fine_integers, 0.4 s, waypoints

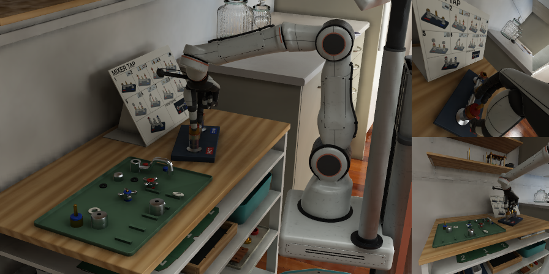R 516 -161 131, 0 0 -100, 9 -100 0, 49, tips 19 30 176, 34 102 178, 10 100 178, -14 59 84, -31 57 76. Base. Camera 106 1601 857, 19 -90 -40, -98 -21 1
51633,-16119,13076,31352,1350,-34,4893,1861,3038,17597,3382,10150,17775,968,9972,17786,-1407,5853,8445,-3108,5687,7646,0,0,0

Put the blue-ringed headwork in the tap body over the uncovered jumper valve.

53177,-12580,20366,31281,2466,-15,4820,2088,3143,17693,3368,10113,17775,868,10072,17786,-1401,5782,9240,-2983,5613,8128,2,10,0
